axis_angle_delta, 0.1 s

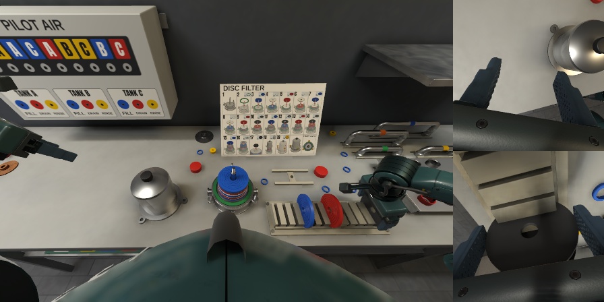R 331 -452 59, 0 -35 -94, 100 0 0, 97. L 379 398 271, 38 -18 -91, -42 -91 0, 61. Base. Head 0 47. Camera 109 0 561, 68 0 -73, 0 -100 0

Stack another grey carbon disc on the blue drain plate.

right position: 0.0 0.0 0.9; rotation: 0.73 0.63 -0.27 0.1; gripper: 8.7
base: 0.0 0.0 0.0
